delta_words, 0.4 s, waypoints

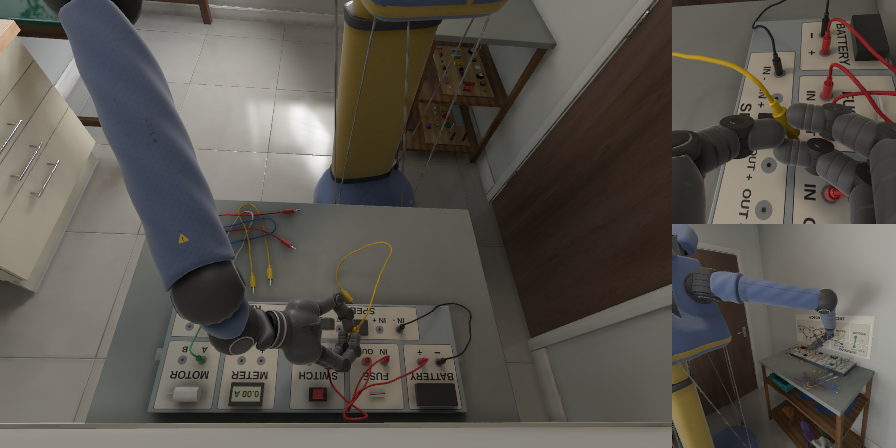R 85 692 161, 75 65 14, 4 16 -99, 0, tips 0 -11 159, 15 11 161, -15 3 158. Base. Camera 793, 7 86 51, 100 -8 0

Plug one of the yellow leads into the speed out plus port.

R left 4 down 12 away 17 tipaway 2 cw 2 tipleft 1t500506497i500493497m500500500 B500500500
